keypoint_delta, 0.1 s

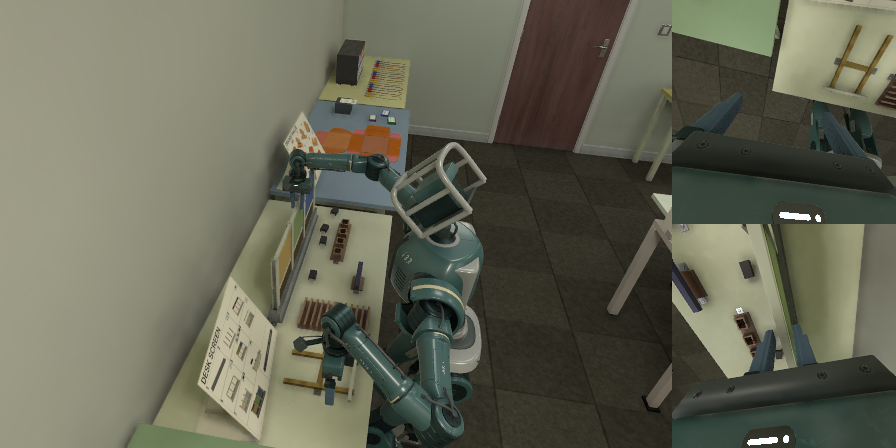R -102 1060 1593, 0 100 0, -99 0 16, 25. L 45 990 724, 0 100 0, 16 0 99, 110. Base. Camera 1342, 3 58 81, 100 -5 0

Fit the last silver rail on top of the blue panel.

R500489500 B500500500
